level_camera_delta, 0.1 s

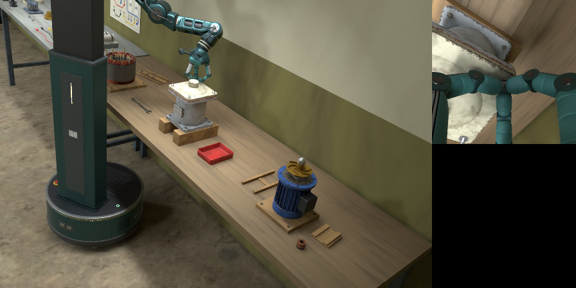R 13 761 1836, -1 100 0, 78 1 63, 8, tips 0 -12 136, 10 6 137, -11 6 137. Base. Camera 986, 7 51 86, 99 -13 0

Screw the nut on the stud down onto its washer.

R500501500501466499503t500498500i502501500m498501500 B500500500
